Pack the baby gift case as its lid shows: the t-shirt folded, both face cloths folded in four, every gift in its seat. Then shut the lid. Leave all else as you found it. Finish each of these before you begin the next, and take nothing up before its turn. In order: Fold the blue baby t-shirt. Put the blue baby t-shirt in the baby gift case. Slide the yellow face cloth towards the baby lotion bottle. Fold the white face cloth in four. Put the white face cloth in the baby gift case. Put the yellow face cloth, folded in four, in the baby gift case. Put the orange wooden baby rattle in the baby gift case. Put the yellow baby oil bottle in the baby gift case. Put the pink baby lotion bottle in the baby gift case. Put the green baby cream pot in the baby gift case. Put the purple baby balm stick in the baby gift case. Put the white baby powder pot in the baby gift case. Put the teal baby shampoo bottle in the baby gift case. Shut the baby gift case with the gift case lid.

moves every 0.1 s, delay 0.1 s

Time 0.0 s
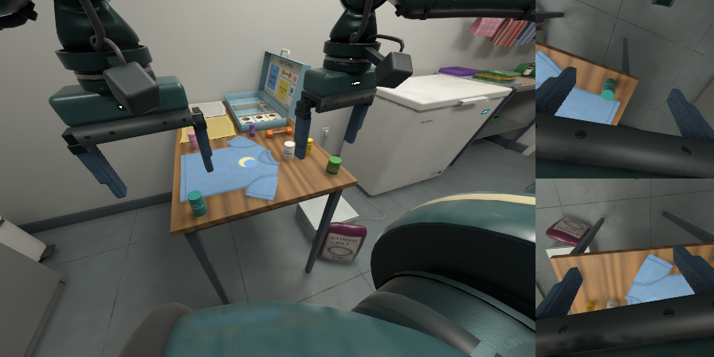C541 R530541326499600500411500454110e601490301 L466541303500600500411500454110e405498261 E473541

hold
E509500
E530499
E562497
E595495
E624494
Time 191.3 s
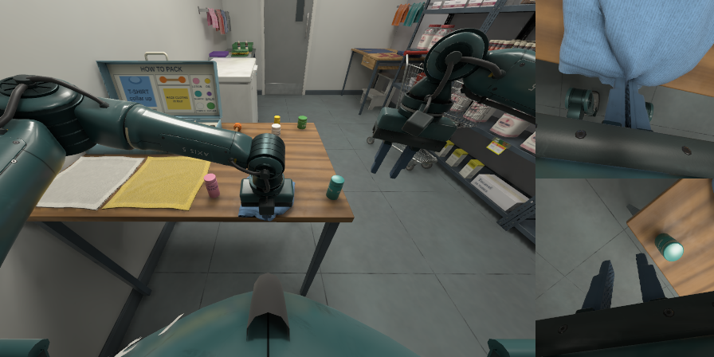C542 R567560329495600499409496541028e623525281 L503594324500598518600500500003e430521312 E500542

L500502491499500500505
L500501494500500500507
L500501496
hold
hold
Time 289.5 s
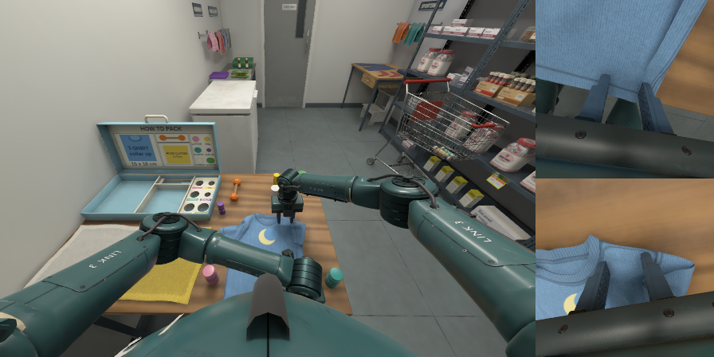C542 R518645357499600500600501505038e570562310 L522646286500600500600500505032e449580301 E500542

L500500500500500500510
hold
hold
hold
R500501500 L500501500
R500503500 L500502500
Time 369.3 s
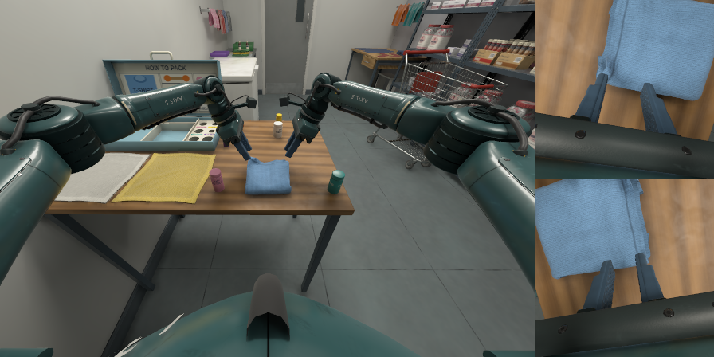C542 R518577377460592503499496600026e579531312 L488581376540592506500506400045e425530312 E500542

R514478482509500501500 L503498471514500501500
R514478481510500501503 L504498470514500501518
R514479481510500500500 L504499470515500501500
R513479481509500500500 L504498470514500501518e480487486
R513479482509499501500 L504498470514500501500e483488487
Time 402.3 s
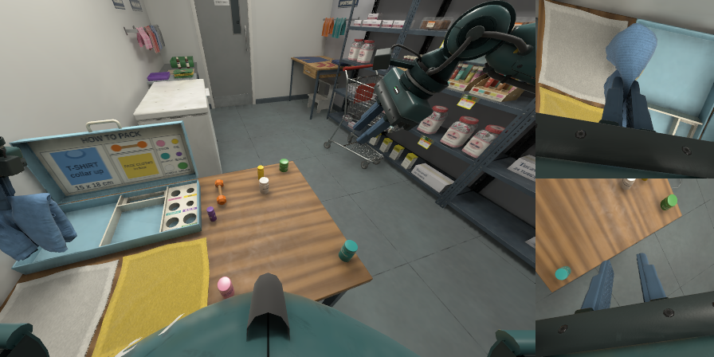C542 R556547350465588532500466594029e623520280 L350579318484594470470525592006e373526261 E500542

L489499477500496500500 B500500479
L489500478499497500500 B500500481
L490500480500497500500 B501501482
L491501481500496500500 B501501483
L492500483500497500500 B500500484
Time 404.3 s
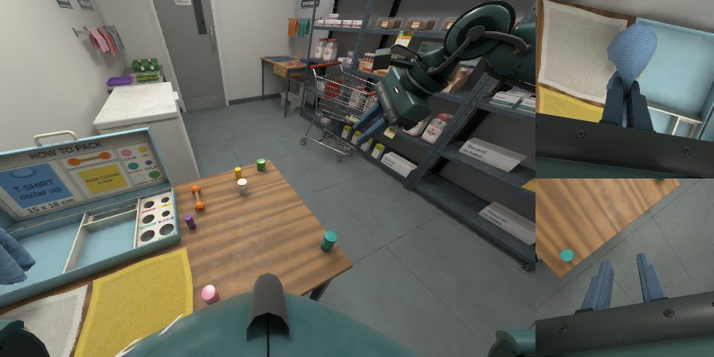C542 R556547350466588532500466594029e624520279 L340578298488594469458524588006e368535243 E500542

hold
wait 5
E501500
E516500
E545500
E580500
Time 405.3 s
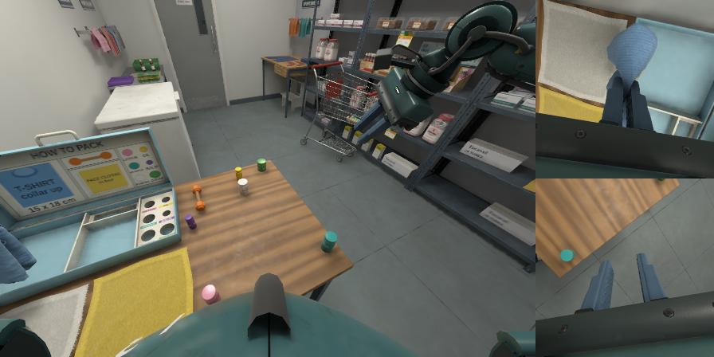C542 R557547349466588532501466594029e624520277 L341578300488594469460524588006e368535245 E501542

E610500
E630500
E637500
E628500
E605500
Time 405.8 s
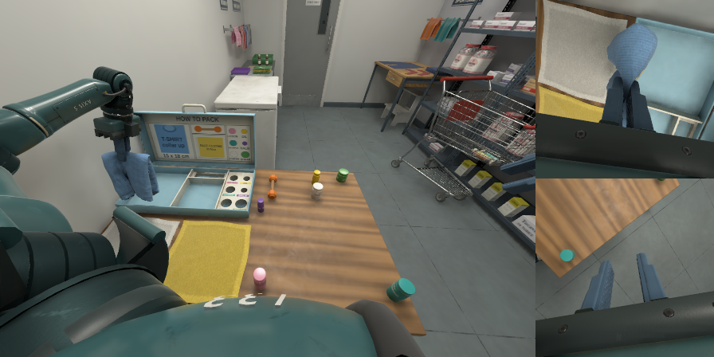C542 R611547303488588546550466579029e630520206 L401578375473594480512524596006e396535314 E533542

E571500
hold
hold
hold
hold
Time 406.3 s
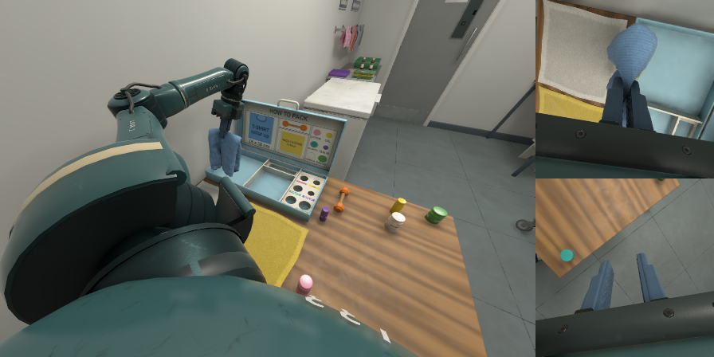C542 R630547257506588547576466555029e611520161 L462578403467594491547524585006e434535348 E555542

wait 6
L500499500
hold
hold
hold
L499500500
L500500501
L502500504
L504502508501500500500e506498504
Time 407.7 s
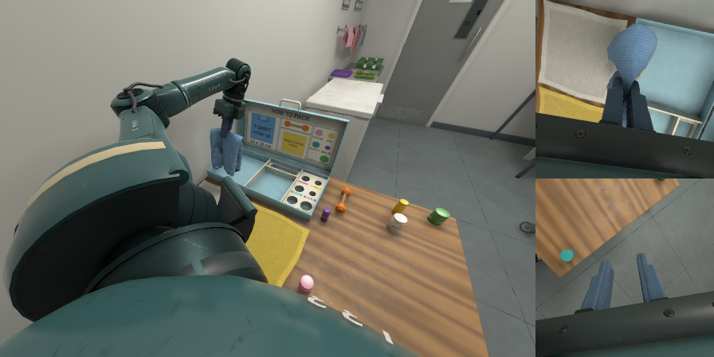C542 R630547256506588547577466554029e611520160 L463578403468594492548524584006e435535349 E555542

L507505514502500500500e511497507
Re501501500 L510506520502500499500e518502509
L512506524502500499500e522502511
L514509528502500498500e527502513
L515510528502500499500e529502511
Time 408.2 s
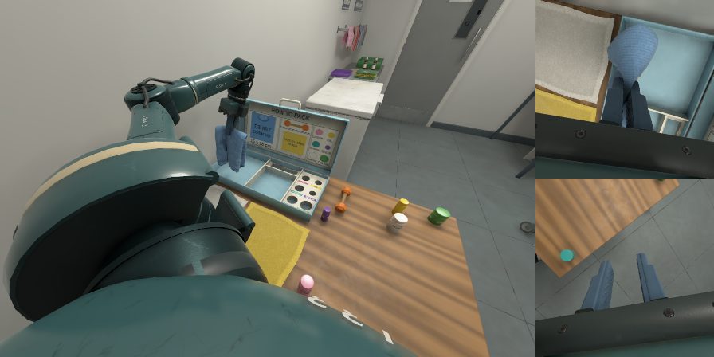C542 R630546256506588547577466554029e611520160 L467580411469595494548521585006e442533353 E555542

L513508527503500499500
L513507526503500499500
L513507526503500499500
L513508524503501499500
L511509522
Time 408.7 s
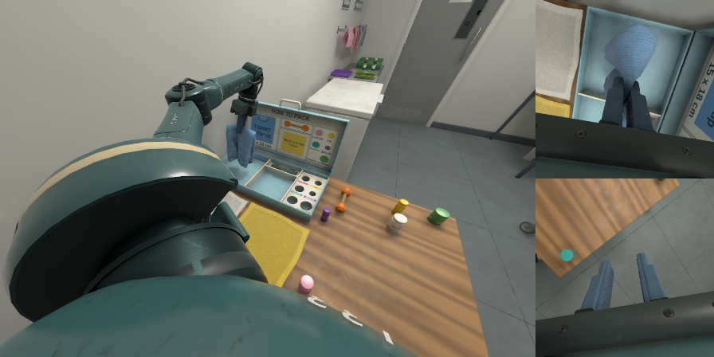C542 R630547256506588547577466554029e611520160 L475585426471596498548517586006e460535358 E555542

L508511517502500499500
L505513511
L502515506
L502516503
L501516501
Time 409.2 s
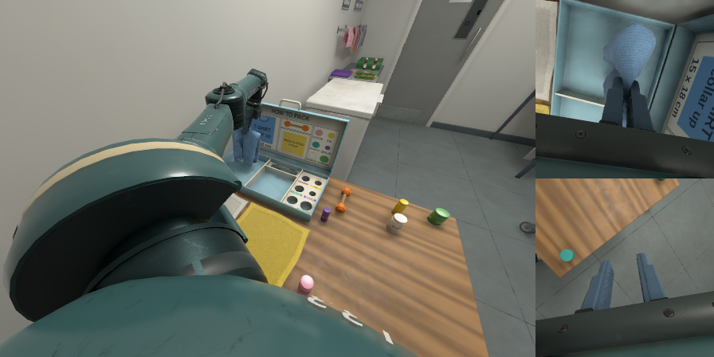C542 R630547256506588547577466554029e611520160 L479592433473596500549514586006e479537359 E555542

L500516501
L498514499e488507500
L497511495e469507502
L494508491e458505500
L493505489501500500500
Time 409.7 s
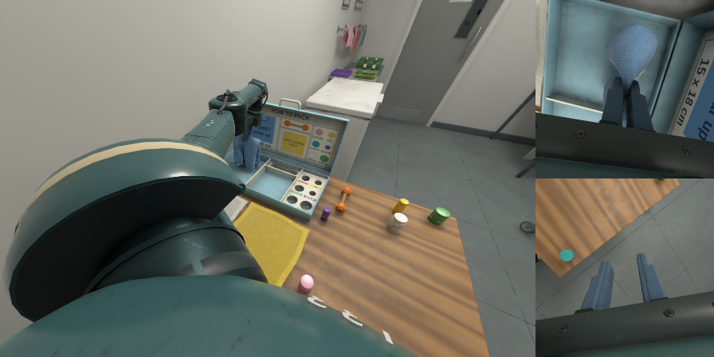C542 R630547256506588547577466554029e611520160 L478600432472596500549514586006e476541359 E555542

L493506487
L493505487501500499500
L493505487
L492506487501500499500
L494506488502500499500
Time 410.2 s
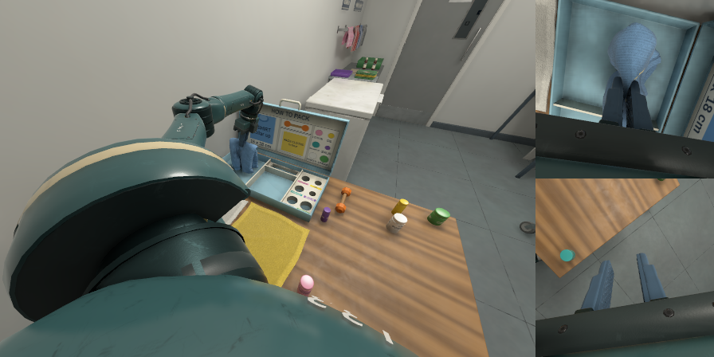C542 R630547256506588547577466554029e611520160 L474603426473596502549512586006e457542357 E555542

L494505487502500498500
L493504488502500498500
L493504489502500499500
L495504492501500499500
L497503495
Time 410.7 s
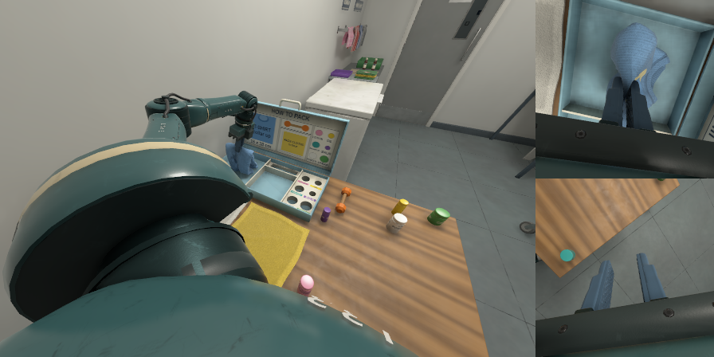C542 R630547256506588547577466554029e611520160 L471606420475597506549508587006e445540354 E555542

L499501497
hold
hold
hold
L499501498501500499500
L498502496503500498500
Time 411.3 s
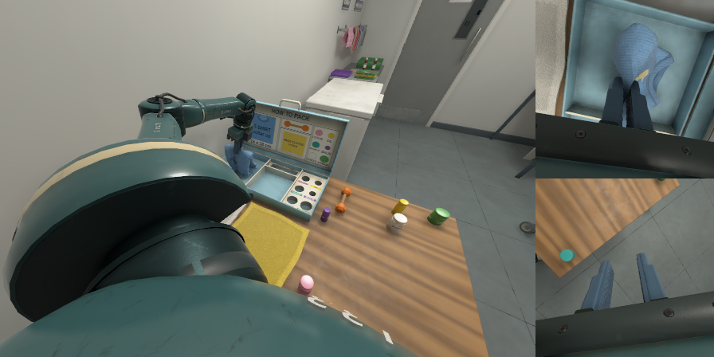C542 R630547256506588547577466554029e611520160 L470606418476597506549507587006e443540353 E555542

L495504493505500498500
L493506490506500497500
L492507487507500496500
L492507486508500495500
L492507486508500495500
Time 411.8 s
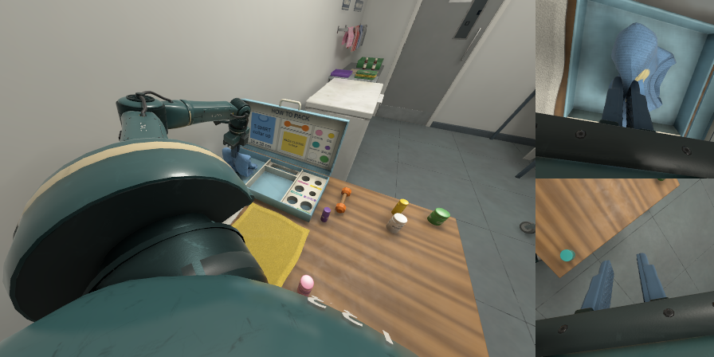C542 R630547256506588547577466554029e611520160 L467609414480597515549496587006e433537348 E555542

L492507486508500495500
L492508486508500495500
L493508487508500495500
L493508487509500494500
L493508487509500494500
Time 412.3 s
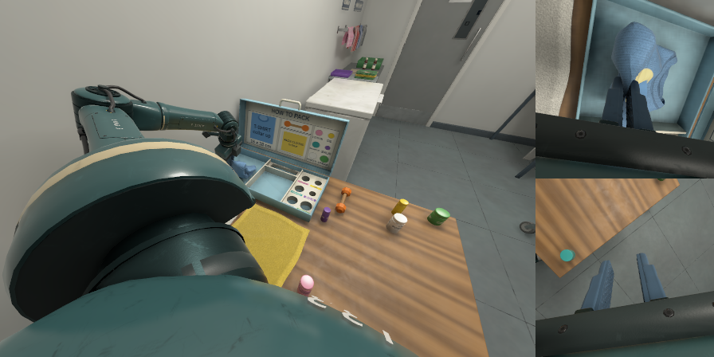C542 R630547256506588547577466554029e611520160 L463613406489595530548479585006e422531339 E555542

L492508487510500494500
L492509487510501494500e486493483
L493508487509501493500e486496483
L493507487509501493500
L493506487509500493500
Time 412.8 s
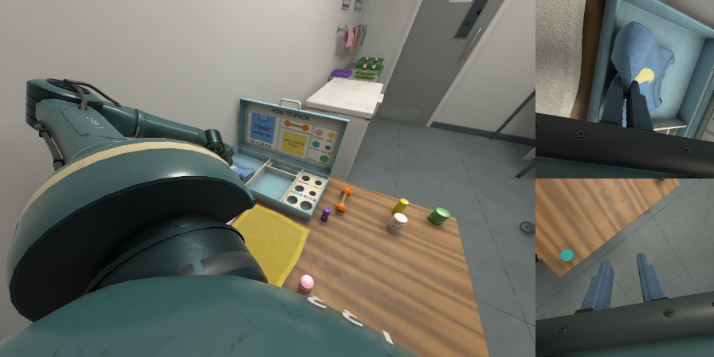C542 R630547256506588547577466554029e611520160 L459617399500589546545459579006e414526330 E555542

L493505488508500494500
L495503491506501495500
L497502494504501497500
hold
L499501499
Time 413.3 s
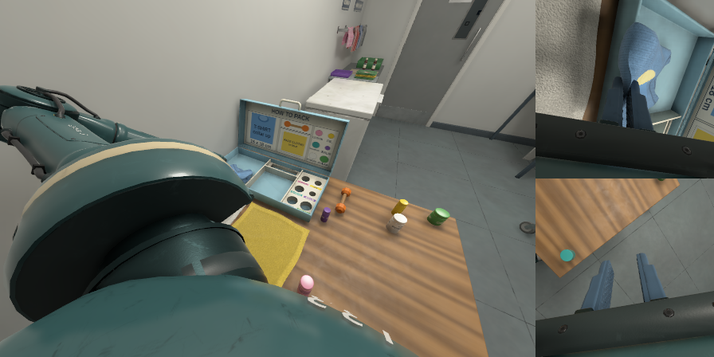C542 R630547256506588547577466554029e611520160 L456620394509581557541444572006e409527322 E555542

hold
hold
hold
L501500502e499506499
L502501504e499507500
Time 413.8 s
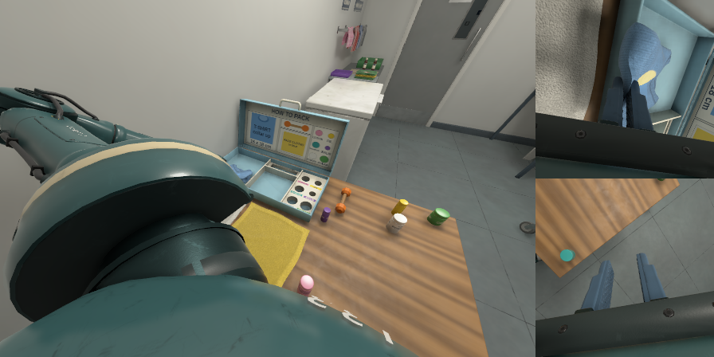C542 R630547256506588547577466554029e611520160 L456620394509581558541444572006e408527322 E555542

L503501508e502508504
L505502511e503508506
L506503513e505507509
L505503514
L505504514
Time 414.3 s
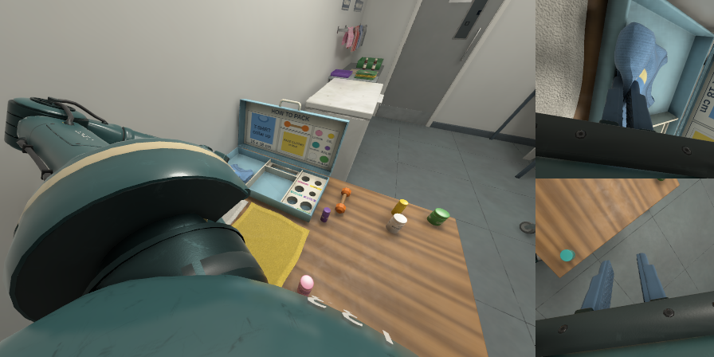C542 R630547256506588547577466554029e611520160 L458621399509581558541444572006e409532324 E555542

L505506513
L505507512499500501500
L504508512498500502500
L504509512498500502500
L504510511498500501500
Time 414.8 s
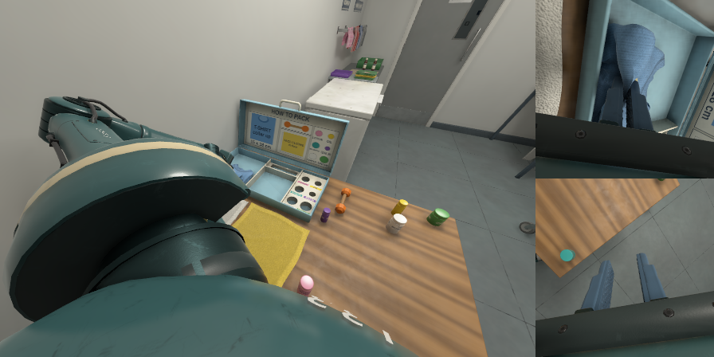C542 R630548256506588547577466554029e611520160 L461625406508583556542446573006e414533331 E555542

L504510509498500501500
L504510507498500501500
L503508505
L501506504
hold
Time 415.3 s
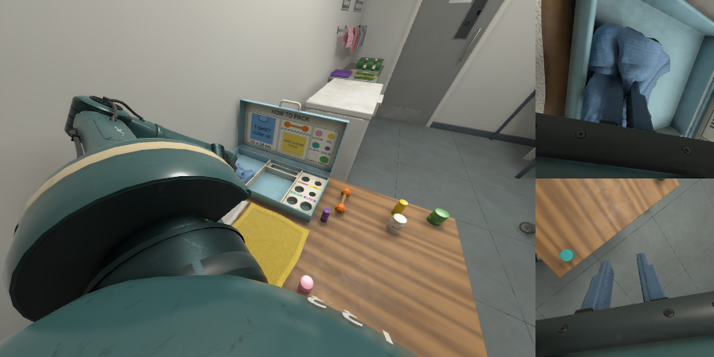C542 R630548256506588547577466554029e611520160 L462629410506584554543449575006e420535337 E555542

L500503501499500500500
hold
hold
L500500500
L499497499
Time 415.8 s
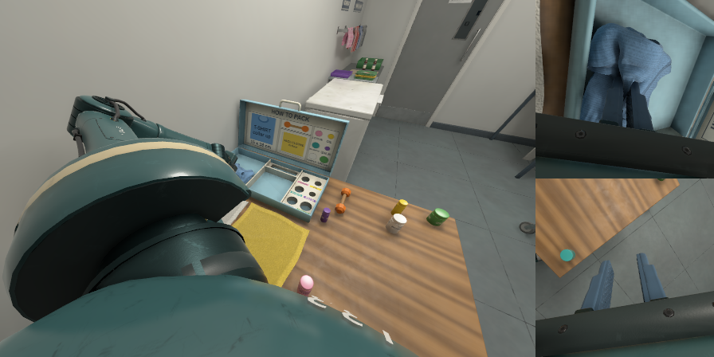C542 R630548256506588547577466554029e611520160 L463630410506585553543450575006e420535338 E555542

L498493496
L497489493
L496487491
L495487490
L494488489
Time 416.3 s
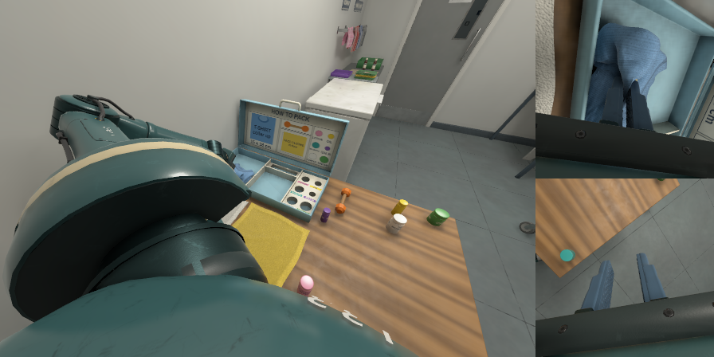C542 R630548256506588547577466554029e611520160 L461625407506585553543450575006e417533334 E555542

L493489488
L493491487
L493493486501500500500
L493497486502500499500
L492500486503500498500
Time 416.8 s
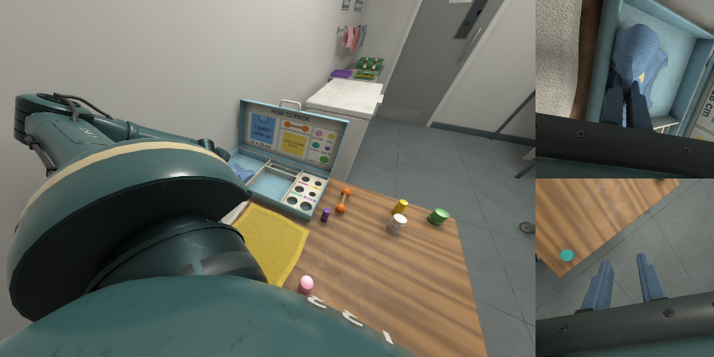C542 R630548256506588547577466554029e611520160 L457620400506584554543449575006e411531326 E555542

L492502486503500498500
L493503486502500498500
L494502489502500499500
L496501493
L498501497
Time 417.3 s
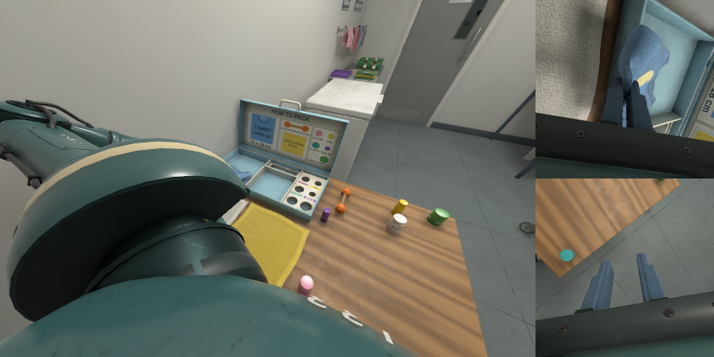C542 R630548256506588547577466554029e611520160 L454620393509581558541444572006e406531319 E555542

hold
hold
hold
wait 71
L500499501500500500505
L501499502
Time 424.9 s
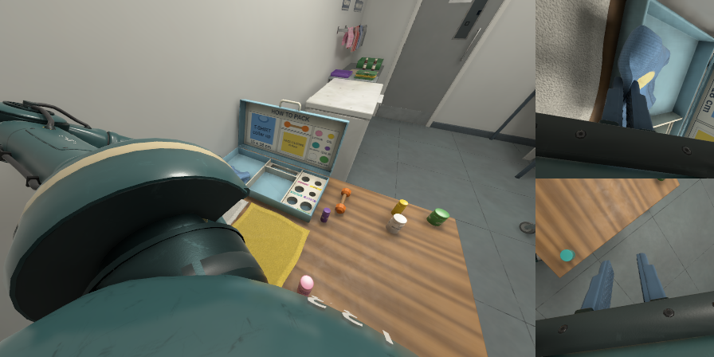C542 R630548256506588547577466554029e611520160 L453621393509581558541444572008e406531318 E555542

L501499502500500500509
L502498502
L501497502500500499507
L501496501
L500495499500500500503
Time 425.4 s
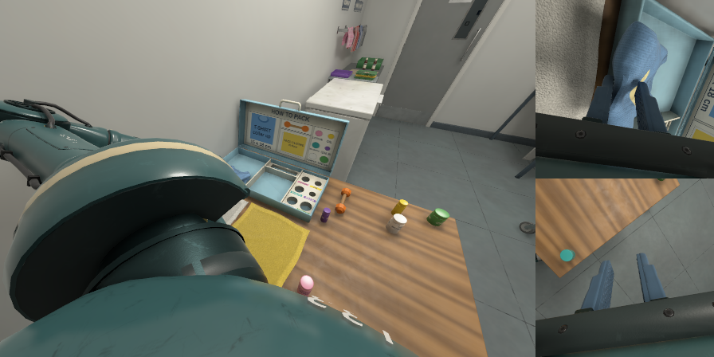C542 R630548256506588547577466554029e611520160 L454619394509581558541444572027e406531319 E555542

L500492496
L499489494
L499488492
L499487492500500500504
L500485493500502501500
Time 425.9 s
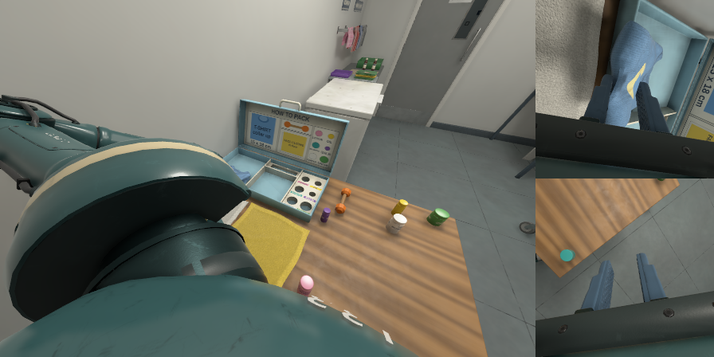C542 R630548256506588547577466554029e611520160 L454614391509581558541444572034e405528315 E555542

L500483495500505502507
L500480499500509505500
L501477502500512507507
L503478505499514508500
L504482506499516508500
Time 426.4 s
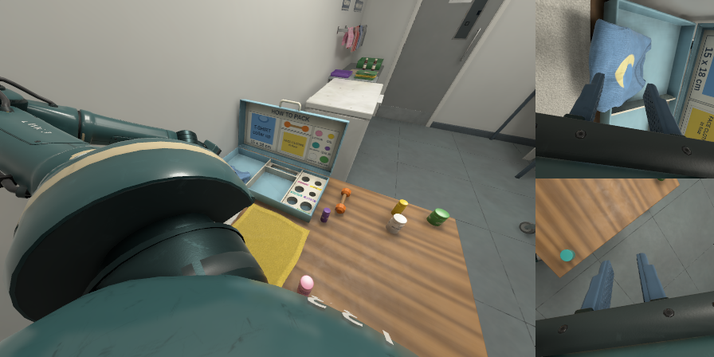C542 R630548256506588547577466554029e611520160 L454604390511582556556448565048e404520312 E555542

L505489508499517508503
L505495509499518508505
L505499510499518508500
L505501510500518508500
L506501510500518507500
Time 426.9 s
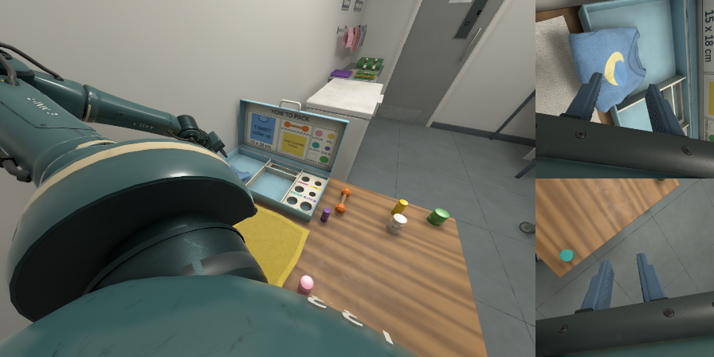C542 R630548256506588547577466554029e611520160 L457600394516585550580460544053e409511317 E555542

L506501509499517507505
L505502509499517508500
L505502510499518508500
L505502510499518508500
L505502509499518508504
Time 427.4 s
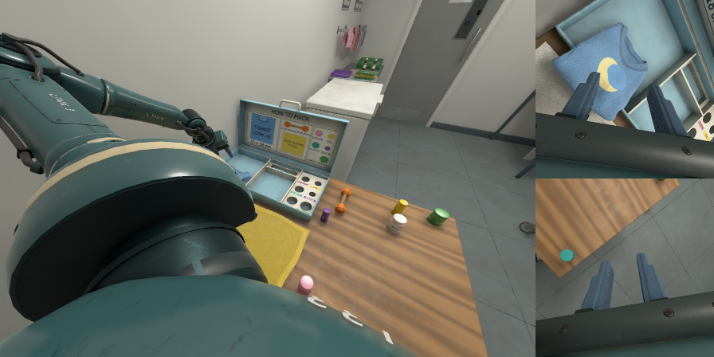C542 R630548256506588547577466554029e611520160 L460601400519588543595472516058e413511323 E555542

L505502509499518508500
L505501509499518508503
L505501509499518508500e503513509
L505501510499518507500
L504502510499517507500
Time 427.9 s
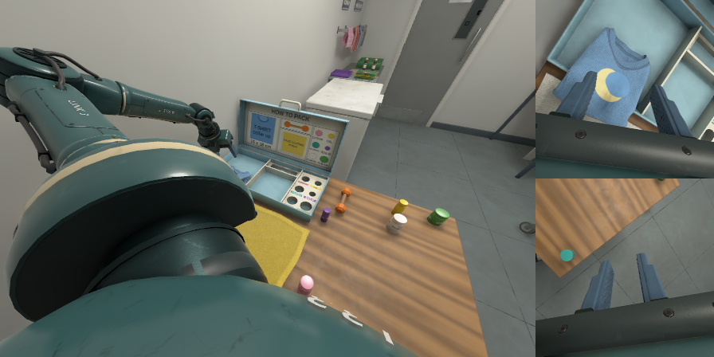C542 R630547256506588547577466554029e611520160 L462601405519592535598486483065e415516328 E555542

L504502510499517508504
L505502509499517508500
L504502508499516507500
L503501506500512505500
L501500504500507503500
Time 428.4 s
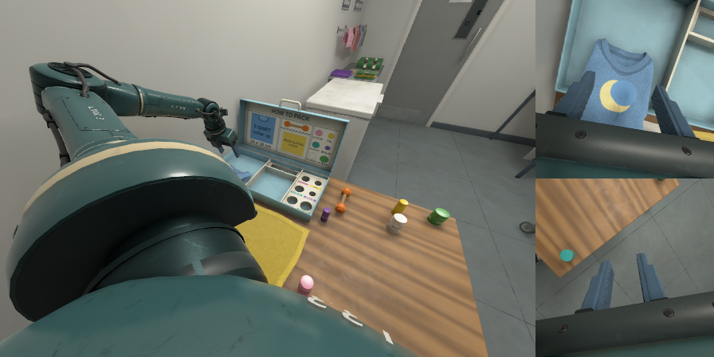C542 R630547256506588547577466554029e611520160 L465602409516595527589498454069e419521334 E555542

L500500502500503502500
hold
L500500500500500500500
L500500500
hold
L500504500
L500509499499500500497
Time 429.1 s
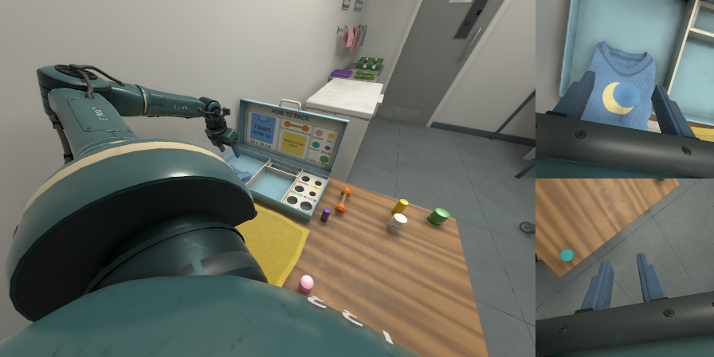C542 R630547256506588547577466554029e611520160 L465602410515595527587500451069e420522335 E555542

L500516499
L500521499499500501500
L499526498499500501496
L499527499498500501493
L499526499
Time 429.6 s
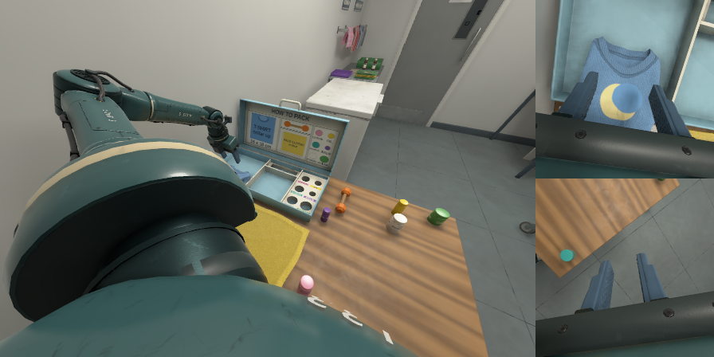C542 R630547256506588547577466554029e611520160 L465612409515596525587500451062e422525338 E555542

L499524498499500501500
L499518498499500501500
L500511500
L500506500
hold
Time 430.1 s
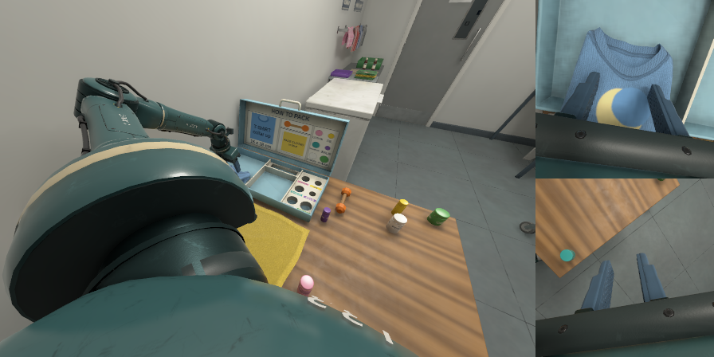C542 R630547256506588547577466554029e611520160 L464622409513596523587500451059e425529341 E555542

hold
hold
L500500500
L500502500
L500504500
L500506500
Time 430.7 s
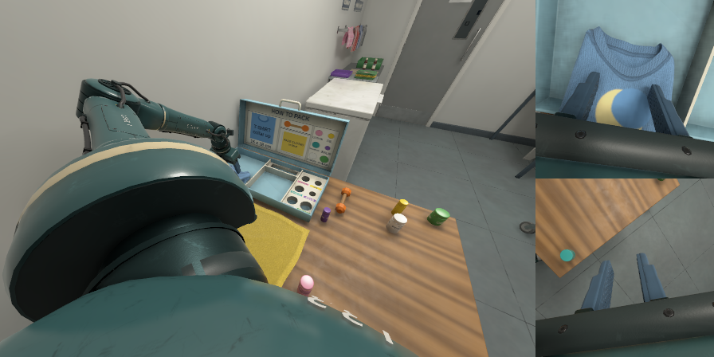C542 R630547256506588547577466554029e611520160 L464624409513596523587500451059e425529342 E555542

L500506501
L500505501
L500505500
L500506500
L500506500500500500497
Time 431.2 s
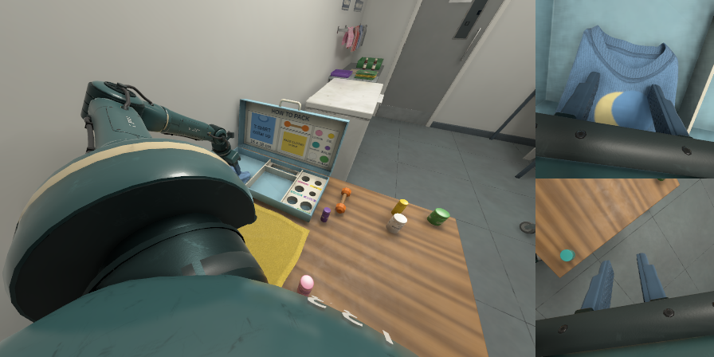C542 R630547256506588547577466554029e611520160 L464627409513596523587500451059e426530343 E555542

L500505501
L500505501
L500506500
L500506500
L500506500
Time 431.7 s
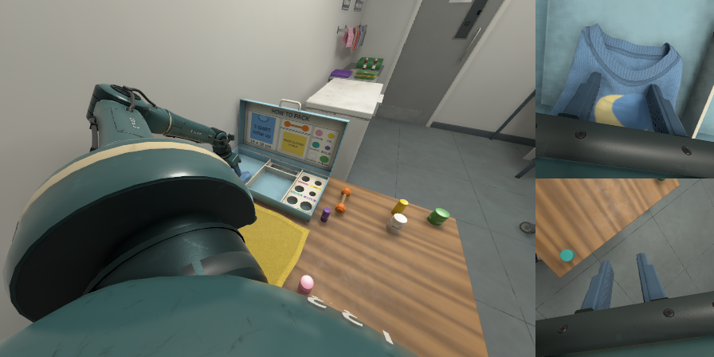C542 R630547256506588547577466554029e611520160 L464630409513596523587500451056e427532343 E555542

L500506500499501500503
L500506500
L500506500500500500500
L500500500500500500497
hold
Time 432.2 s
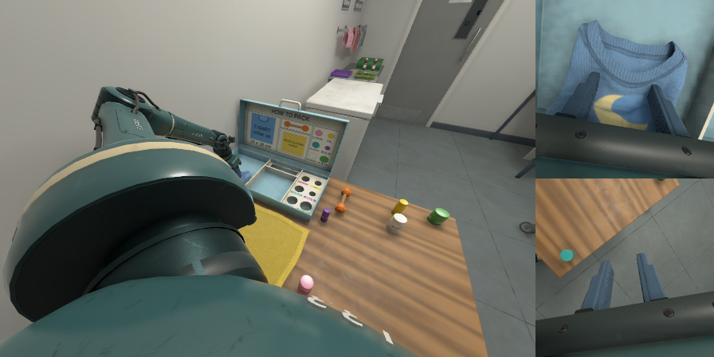C542 R630547256506588547577466554029e611520160 L464632409513597522587500450059e428533345 E555542

hold
hold
hold
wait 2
L500501500500500500503
hold
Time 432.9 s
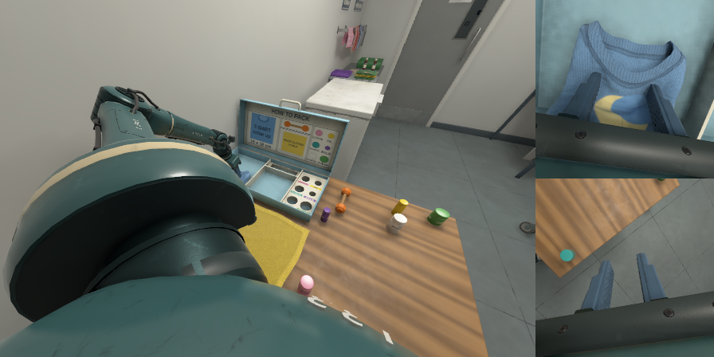C542 R630547256506588547577466554029e611520160 L464631409513597522587500450056e428533344 E555542

hold
L501501502
L502501504
L503501506500499500500
L504502508500499500504
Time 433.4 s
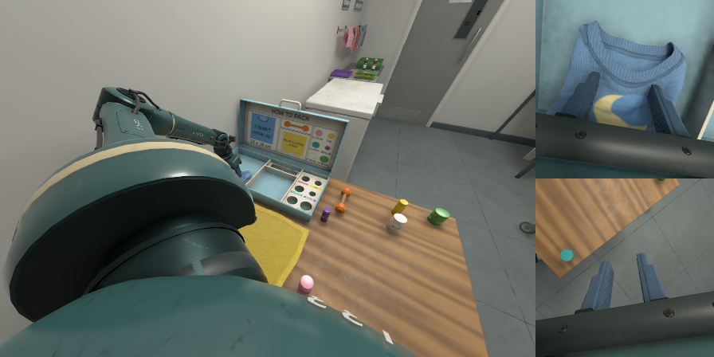C542 R630547256506588547577466554029e611520160 L465631410513597522587500450059e428533345 E555542

L506502510
L506502511500500500505
L506502511
L506501511500500500503
L506501512
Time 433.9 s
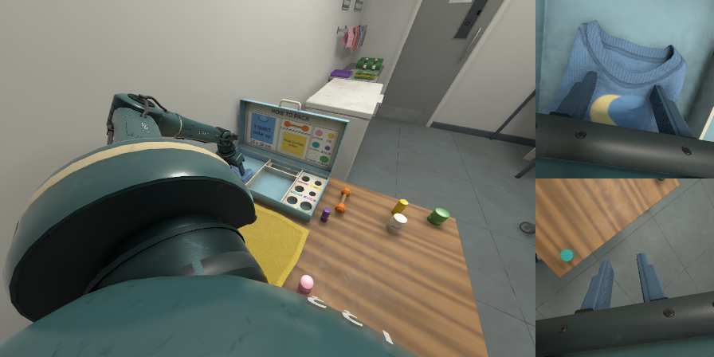C542 R630547256506588547577466554029e611520160 L467632415512597522587500451068e431537347 E555542

L506502511
L506502511499500500500
L507502511499500500505
L507502512
L506501511499500500500
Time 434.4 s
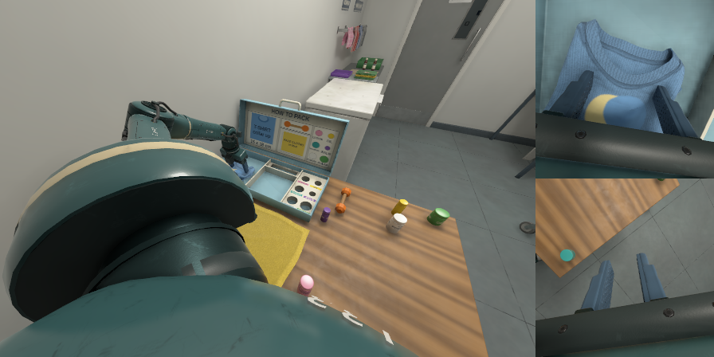C542 R630547256506588547577466554029e611520160 L470632421512597521587500451073e436541349 E555542

L506502511
L506502511500500500503
L505502508
L504502505
L503501503499501500500
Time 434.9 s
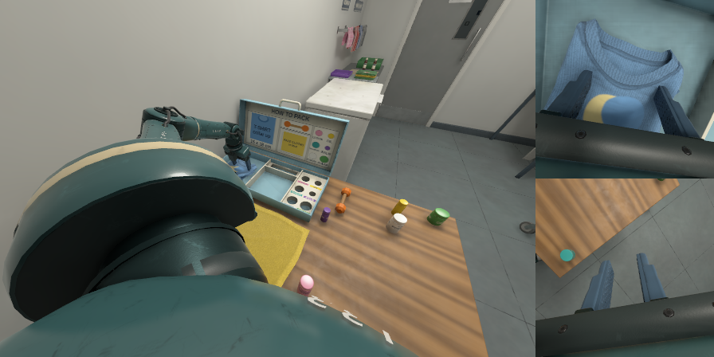C542 R630547256506588547577466554029e611520160 L473632426511597520587501451076e441545351 E555542

L502501502
L501502501
hold
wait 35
L501499500500500499500
L501496500501500499503
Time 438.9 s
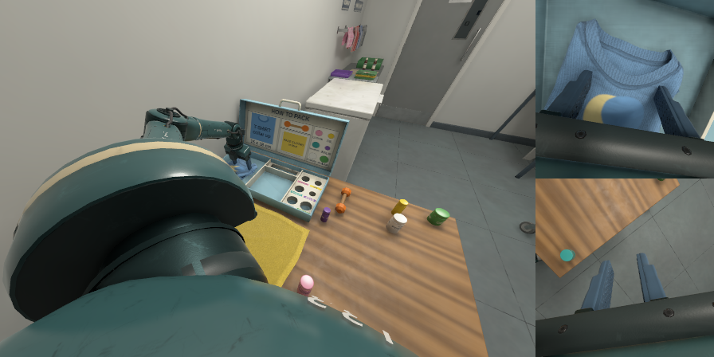C542 R630547256506588547577466554029e611520160 L473632426511597520587500451076e442546352 E555542

L500491500
L499486500501500499503
L499481499501500499500
L499477497502500498505
L498473496503500498500
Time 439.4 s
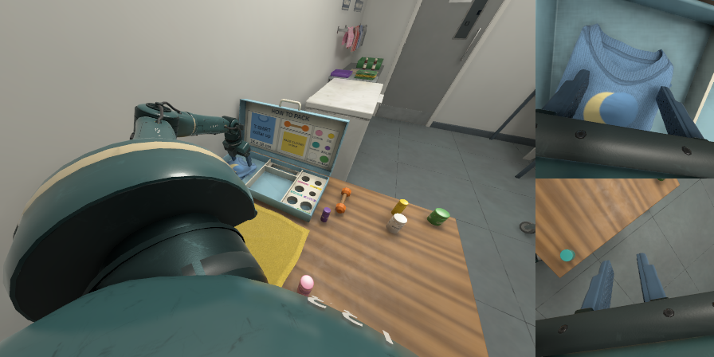C542 R630547256506588547577466554029e611520160 L473625425512597522587500451086e438543350 E555542

L497471495503500498505
L497469494503500498500
L496468493504500497506
L496468492504500497500
L496467493504500497506
